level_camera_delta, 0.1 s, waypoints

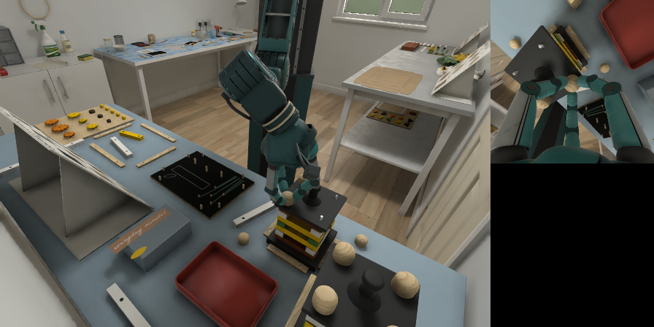R 97 344 382, 12 99 1, -95 11 28, 20, tips 0 -18 153, 16 9 154, -16 9 154. Base. Camera 501, 2 58 81, 100 -3 0

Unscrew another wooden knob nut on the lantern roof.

R500498500499488499485t500509497i494497498m510494496 B500500501
